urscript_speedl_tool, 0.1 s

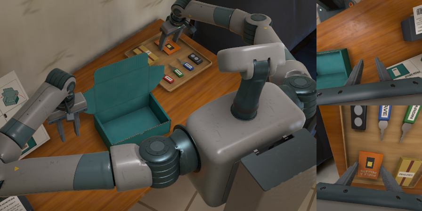R 109 1397 1537, -16 97 20, -78 0 -63, 73. L -240 1238 894, 0 100 0, -87 0 -50, 40. Base. Camera 1420, 4 77 64, 100 -5 0

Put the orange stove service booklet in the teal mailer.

speedl(in_tool([-0.026, -0.005, -0.104, 0.00, 0.00, 0.00]), a=5) # right
rq_move(127) # right
speedl(in_tool([0.000, 0.000, 0.000, 0.00, 0.00, 0.00]), a=5) # left
rq_move(175) # left
set_base([0.000, 0.000, 0.00])
